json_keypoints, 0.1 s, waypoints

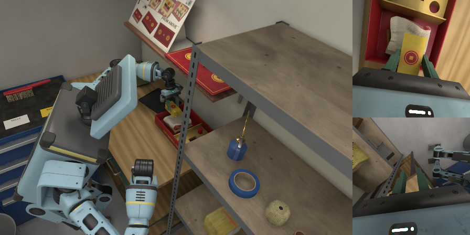R 352 -210 151, 0 -1 -100, -100 -8 0, 26. L 532 407 135, 19 -33 -93, -86 -51 0, 53. Base. Camera 354 -795 1182, 12 72 -68, 99 -9 9
{"right": {"points": [352.2, -209.2, 271.1, 375.3, -208.1, 151.1, 329.3, -211.7, 151.1]}, "left": {"points": [509.2, 446.6, 246.0, 500.5, 389.0, 135.0, 563.3, 425.8, 134.8]}, "base": [0.0, 0.0, 0.000]}

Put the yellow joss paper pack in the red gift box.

{"right": {"points": [352.4, -210.2, 271.0, 375.3, -208.5, 151.0, 329.4, -212.1, 151.0]}, "left": {"points": [554.2, 373.5, 246.0, 548.4, 316.5, 135.1, 607.5, 352.5, 135.1]}, "base": [-0.2, 0.1, 0.000]}
